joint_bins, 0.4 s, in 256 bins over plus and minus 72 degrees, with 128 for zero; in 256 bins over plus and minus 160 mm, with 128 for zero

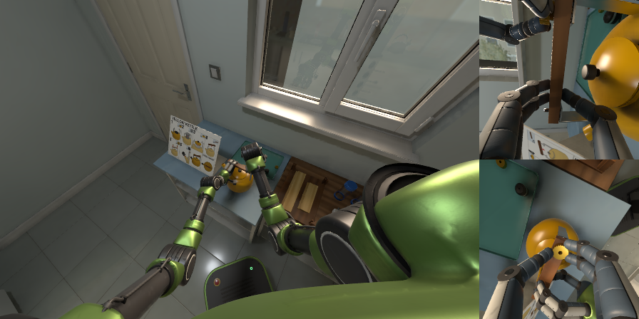R joints -2 9 104 -16 -75 -158, 572 -236 203, 1 -1 -100, -93 37 -1, 16, tips 0 -17 145, 12 16 146, -12 15 146. L joints -28 17 66 21 -44 -31, 642 -168 171, 65 -75 -12, -8 9 -99, 11, tips 0 9 142, 12 -19 147, -12 -19 147. Torso joints 732. Base. Head -18 52. Camera 102 -23 950, 58 -19 -79, -31 -95 0

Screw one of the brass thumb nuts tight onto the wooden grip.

121 139 112 91 89 201 0 128 128 128 128 128 128 128 127 128 128 128 128 128 128 128 0 128 128 128 128 128 128 128 128 128 128 128 128 128 128 128
